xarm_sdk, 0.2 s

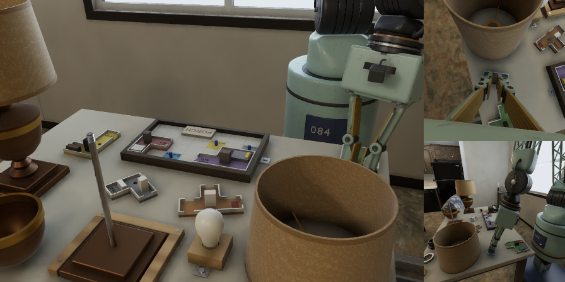R 561 76 58, 29 -12 -95, -40 -92 -1, 13. Camera 1207 37 492, -81 -31 -50, -34 94 -3
arm.set_servo_cartesian([561.0, 76.3, 57.8, -179.6, -18.4, -23.7])
arm.set_gripper_position(62)

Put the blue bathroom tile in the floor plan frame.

arm.set_servo_cartesian([560.6, 71.4, 82.9, -179.6, -18.4, -23.5])
arm.set_gripper_position(2)
